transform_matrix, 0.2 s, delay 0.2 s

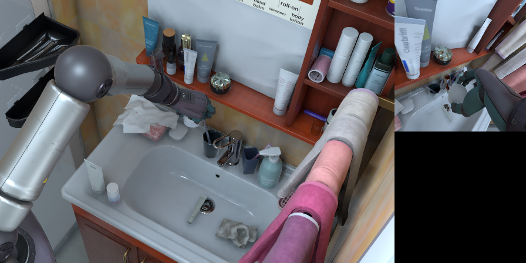R 657 177 418, 15 14 -98, 83 -55 5, 46, tips 15 15 124, 24 76 126, 6 77 125, -10 43 56, -22 42 51. Camera 113 -543 1542, 37 47 -80, 82 -57 4
matrix: 0.534 0.832 0.149 0.657 0.822 -0.553 0.136 0.177 0.196 0.050 -0.979 0.418; gripper: 0.046; thumb: 0.015 0.015 0.124; index: 0.024 0.076 0.126; middle: 0.006 0.077 0.125; ring: -0.010 0.043 0.056; little: -0.022 0.042 0.051

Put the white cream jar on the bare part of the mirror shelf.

matrix: 0.509 0.839 0.193 0.754 0.793 -0.544 0.274 0.141 0.335 0.013 -0.942 0.471; gripper: 0.031; thumb: 0.016 0.033 0.121; index: 0.023 0.067 0.124; middle: 0.006 0.068 0.123
